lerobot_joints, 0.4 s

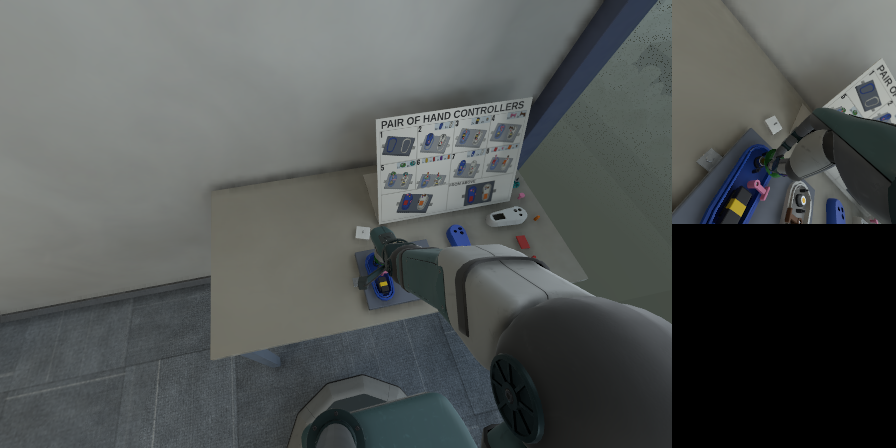R joints -81 32 122 -11 -10, 131 510 71, 10 -1 -99, 2 100 0, 1, tips 16 36 125, 16 60 126, 7 44 67. Torso joints 579. Base. Head 77 60. Camera -47 238 764, 11 48 -87, 98 -22 0
{"j1.pos": -80.9, "j2.pos": 31.8, "j3.pos": 121.7, "j4.pos": -10.8, "j5.pos": -9.6, "grip.pos": 1, "thumb_x.pos": 16.1, "thumb_y.pos": 35.7, "thumb_z.pos": 124.9, "index_x.pos": 16.0, "index_y.pos": 59.6, "index_z.pos": 125.9, "middle_x.pos": 6.7, "middle_y.pos": 44.4, "middle_z.pos": 67.4, "t1.pos": 579.0, "forward.pos": 0.0, "left.pos": 0.0, "turn_left.pos": 0.0, "pan.pos": 77.3, "tilt.pos": 60.2}

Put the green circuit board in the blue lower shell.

{"j1.pos": -81.1, "j2.pos": 31.8, "j3.pos": 121.8, "j4.pos": -10.8, "j5.pos": -9.5, "grip.pos": 0, "thumb_x.pos": 16.9, "thumb_y.pos": 41.6, "thumb_z.pos": 123.4, "index_x.pos": 16.5, "index_y.pos": 54.4, "index_z.pos": 123.9, "middle_x.pos": 6.7, "middle_y.pos": 44.4, "middle_z.pos": 67.3, "t1.pos": 579.0, "forward.pos": -11.4, "left.pos": 0.0, "turn_left.pos": 0.0, "pan.pos": 77.3, "tilt.pos": 60.2}
